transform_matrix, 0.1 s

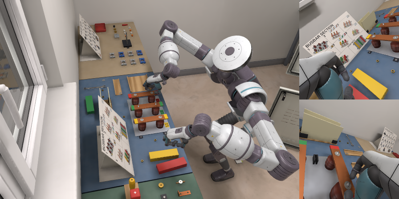R 656 -126 91, 4 -3 -100, 76 -65 5, 19, tips 24 29 133, 26 83 135, 9 54 92. L 657 430 165, 0 0 -100, -91 42 0, 6, tips 24 -39 133, 27 -78 135, 9 -54 93. Base. Camera 988 1241 1262, -17 -73 -66, -98 21 2
right matrix: 0.646 0.762 0.044 0.656 0.763 -0.645 -0.030 -0.126 0.005 0.053 -0.999 0.091; gripper: 0.019; thumb: 0.024 0.029 0.133; index: 0.026 0.083 0.135; middle: 0.009 0.054 0.092
left matrix: -0.421 -0.907 -0.003 0.657 -0.907 0.421 0.001 0.430 0.001 0.003 -1.000 0.165; gripper: 0.006; thumb: 0.024 -0.039 0.133; index: 0.027 -0.078 0.135; middle: 0.009 -0.054 0.093
base: 0.000 0.000 0.000

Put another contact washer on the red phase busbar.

right matrix: 0.646 0.762 0.046 0.657 0.763 -0.645 -0.031 -0.127 0.006 0.055 -0.998 0.106; gripper: 0.016; thumb: 0.024 0.032 0.133; index: 0.026 0.082 0.135; middle: 0.009 0.055 0.092
